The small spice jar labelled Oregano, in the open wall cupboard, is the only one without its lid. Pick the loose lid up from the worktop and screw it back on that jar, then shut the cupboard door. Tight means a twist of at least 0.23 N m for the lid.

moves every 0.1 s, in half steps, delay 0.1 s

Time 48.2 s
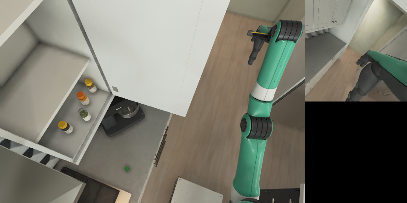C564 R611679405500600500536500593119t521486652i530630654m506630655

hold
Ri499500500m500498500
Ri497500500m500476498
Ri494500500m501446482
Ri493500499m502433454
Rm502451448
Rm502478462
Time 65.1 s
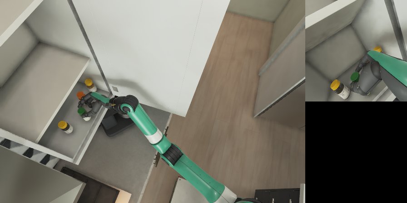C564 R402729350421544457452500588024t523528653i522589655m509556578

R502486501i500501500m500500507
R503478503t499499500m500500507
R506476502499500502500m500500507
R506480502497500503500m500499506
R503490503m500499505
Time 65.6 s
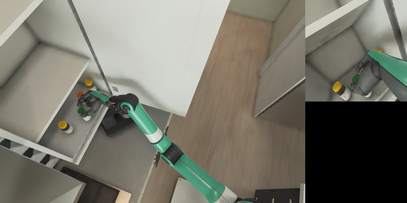C564 R403724351421543457452500588025t522527653i522590655m509555588

Rm500500502
Rm500500502
hold
Rt507506501i506492500
Rt507514501i506489500
Ri505489500
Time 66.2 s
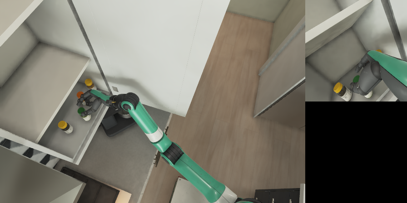C564 R403723351420542457452500588016t527532654i527583655m509554593

Ri503494500
hold
hold
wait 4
R499510502
R499522502
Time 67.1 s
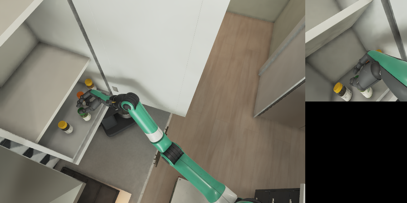C564 R403723351420542457452500588005t529541654i530577655m509554593

R499530502498500499500
R499530502498502496500
R497534500498508493500t495499500i499500500
R494540498498518493500t491498500i498500499
R494540498498526493500t488497500i496499499
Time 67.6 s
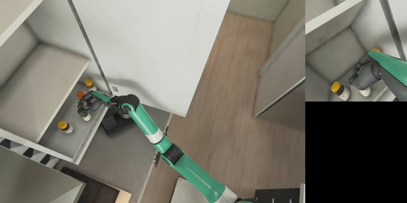C564 R403727351419542460456501590004t533541653i531578655m509554593

R494540495497532492500t487496500
R494540495497536492500t487495501i496498500
R495542493497538492500t487495501
R495542493498536490500
R492542493498536490500
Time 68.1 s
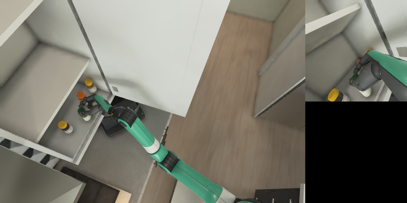C564 R403726350410542487487501599005t531540653i529577654m509554593

R492544493497536492500
R491544492497538492500
R491542492498538490500
R489542491498536490500
R488542492497536492500
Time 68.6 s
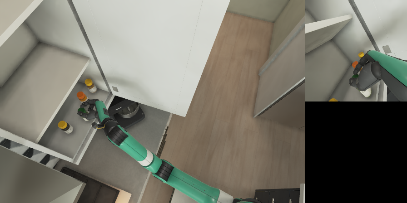C564 R403726349411542518520500598006t531539654i528577654m509554593

R488542492497538492500
R487542494497538492500
R485542492497538492500
R484542494495538493500
R484542494495536493500
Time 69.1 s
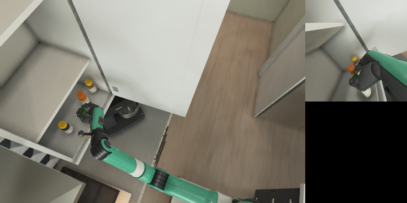C564 R403726349421542545549500587006t531539654i528576654m509554593

R486542495497530492500
R487538497497522492500
R490526499497512495500
R493512499497504497500
R494498500498500499500
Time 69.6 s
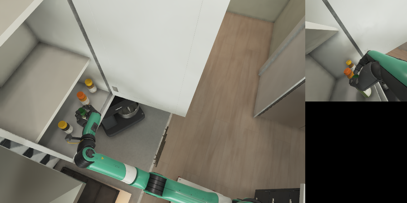C564 R403726348434542562568499573006t530539654i528577654m509554593

R497488500500498500500t499502500i504501501
R502488504500488500500t502505500i504503501
R505492507500474500500t507507499i504501500
R508496509500462500500t504502500i500500499
R506498511500452500500t501499500i499499500
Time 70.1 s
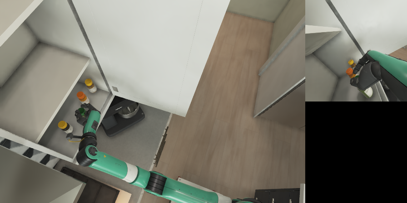C564 R402724348426542553558500581003t530543654i531578655m509554593

R508498512500446500500t499497500
R505498512500444500500
R504498511499444502500t499499500
R502498513499446502500
R501498514500446500500
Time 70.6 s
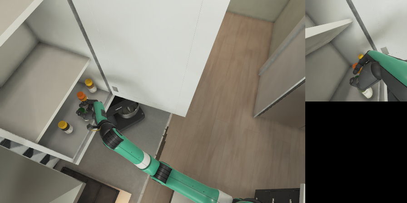C564 R403724349410543511512500599005t529540654i530577655m509554593

R501498514500444500500
R501498514499444502500
R499500513499446502500
R499498510499456502500
R501498508499468502500
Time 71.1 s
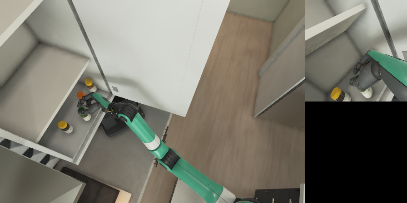C564 R402724351416543467463500593005t529541654i530577655m509554593

R499498504499482502500
R500498503
hold
hold
R499510502
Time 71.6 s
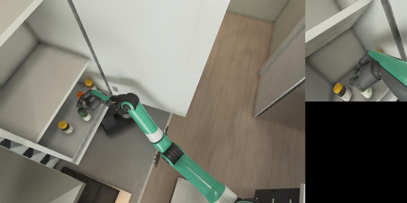C564 R403723351420542457453500588005t529541654i530577655m509554593

R499522502
R497530500500498497500
R497530500498500496500
R497534500497508495500t496499500i500500499
R494540498495518493500t492498500i499500499
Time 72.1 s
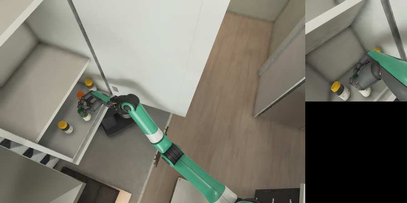C564 R403727351419542459455500589004t533541653i531578655m509554593

R494540495497526492500t488498500i497499499
R494540495499532492500t487496500i496498499
R494540495498536493500t487495501i496497500
R494540495497538492500t487494501i496496500
R494542492498536490500
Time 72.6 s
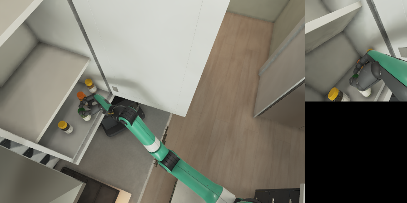C564 R403727351410542484483501599005t531540653i529577654m509554593

R492542491498536490500
R491544492497538492500
R491544492497538492500
R489544491497536492500
R489542491495536490500
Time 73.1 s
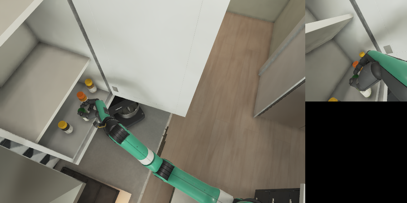C564 R403726350410542515517500599006t531539654i528577655m509554593

R487542491495536490500
R487542491497538492500
R487544491497538492500
R484542491497538492500
R483542493495536490500
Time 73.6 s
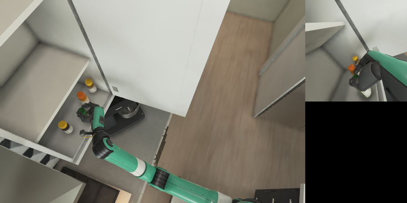C564 R403726349421542545549500587006t531539654i528576654m509554593

R483542493495536493500
R484542494495530493500
R486540495495522493500
R487528497497512495500
R491512498498504499500
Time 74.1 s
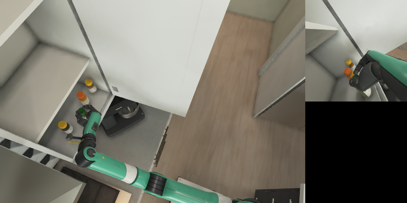C564 R403726348434542562568500573006t530539654i527576655m509554593

R493498499
R497490500498498499500t501503500i504502500
R500488503500488500500t504506499i504505500
R505490507500474500500t508510499i504504501
R508496509500460500500t503503500i501501501
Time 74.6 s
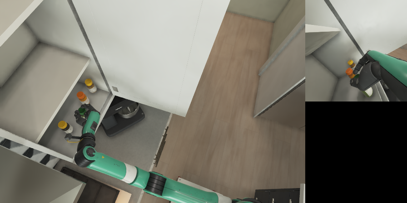C564 R402724348428543555561500579004t530543653i530579654m509554593

R506498511500450500500t500499500i500499500
R507498514500448500500t498496500
R505498512500446500500t498497500
R504498511499444502500
R504498514499444502500
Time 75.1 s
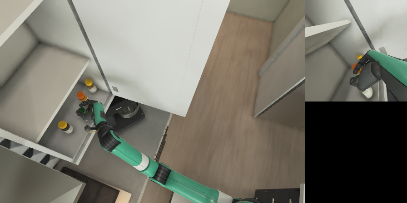C564 R402724349411543515517500599005t529541653i530578654m509554593

R504498514500446500500
R501498511500446500500
R499498513499444502500
R498500514499446502500
R499498513499456502500
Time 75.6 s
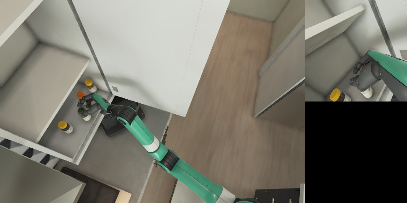C564 R402724351415543470467500594005t529541654i530578654m509554593

R499498507499466502500
R500498506499480502500
hold
hold
R498500499
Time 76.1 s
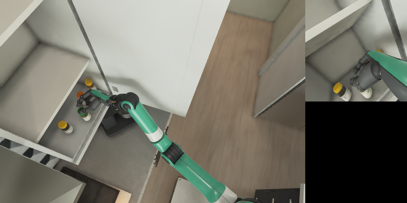C564 R403723351420542457452500588005t529541654i530578654m509554593

R500502500
R500510500
R500520500
R497528500498500499500
R497532500498502496500
R497534500497508495500t496499500i499499500
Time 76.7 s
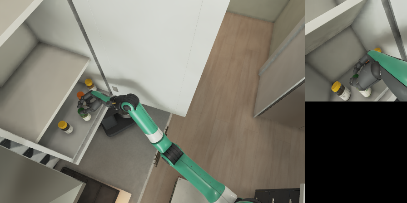C564 R403727351420542457453500588005t532541653i531578654m509554593

R494538498498516493500t491499501
R494540495498526493500t488498501i497497500
R492540493497534492500t487497501i496497500
R492540493497536492500t487496501i496496500
R491540492499536492500t487495500i496495499
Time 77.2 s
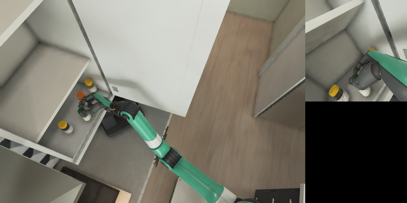C564 R403727351413542475473501596005t532541654i530578655m509554593

R491542492499536492500
R491542489497536492500
R491542489495536490500
R489542491496536489500
R489544491498538490500
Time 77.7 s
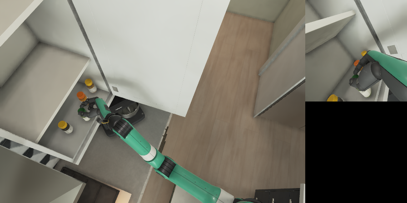C564 R403727350409542506507501600006t530539654i528577655m509554593

R488544489497538492500
R487542491497536492500
R485542490497536492500
R485542490497538492500
R484542491497538492500
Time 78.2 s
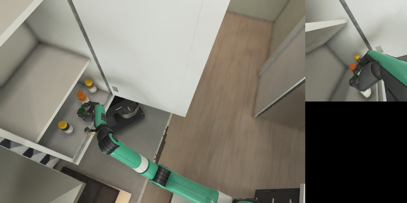C564 R403727349417542536540500592006t530538654i528576655m509554593

R483542493495536490500
R483542493495534490500
R483542493497530492500
R484540494497522495500
R487526497497512497500
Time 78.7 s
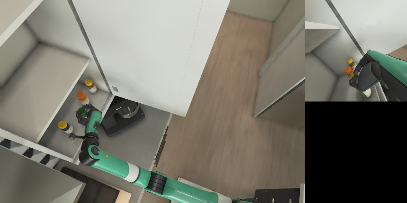C564 R403727348432542560566500575006t530538654i528576655m509554593

R490512499497504497500
R493498499498500499500
R497490500t501505500i504503500
R500488503500488500500t505509499i504506500
R505490507500474500500t507512498i504505500
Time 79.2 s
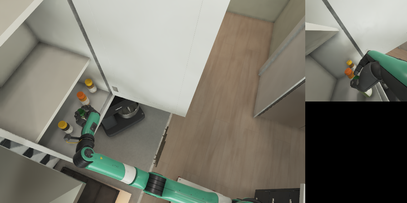C564 R402725348433542561567500574006t526539654i528576654m509554593

R508496509500460500500t504503499i501501500
R506498511500450500500t500497500
R508498512500448500500t498494501i499498500
R505498512500446500500
R504498511500444500500
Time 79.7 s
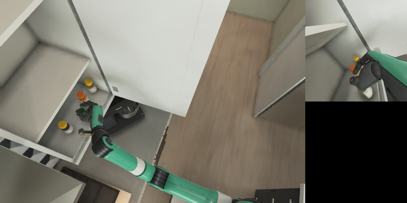C564 R403724349414543529532500595004t530542653i530578654m509554593

R504498514499444502500
R502498513499444502500
R499498513500444500500
R498498514499446502500
R498500514499448502500
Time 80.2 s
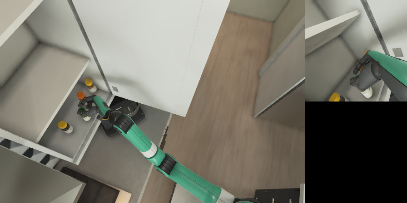C564 R402724350411543483481500598005t529541654i530577654m509554593

R501498511499454502500
R501498508499466502500
R500498506499482502500
hold
hold
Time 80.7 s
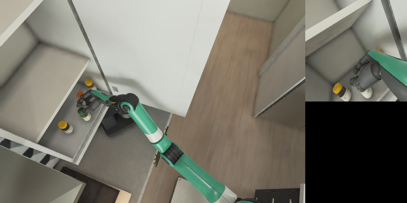C564 R403724351420542457453500588005t529541654i530577654m509554593

hold
R498510499
R498520499
R497530500500500497500
R497530500498500496500
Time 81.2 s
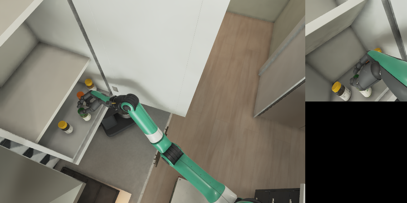C564 R402727351420542457453500588004t531541654i530577654m509554593

R496536499497508495500t496499500
R494544498497518492500t492498501i499500501
R493550496497526492500t488497500i498499501
R491554495498532490500t488495501i497499501
R490558494496536489500t487494501i496498500
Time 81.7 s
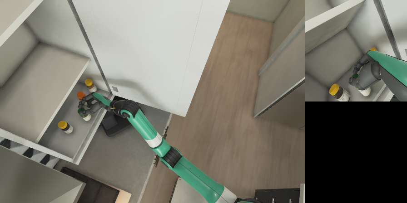C564 R403727351414542469467501594004t533541653i531578655m509554593

R488564492495536488500t487493501
R487568494495536488500
R485570492495536485500
R484570491495536485500
R483570493493536486500
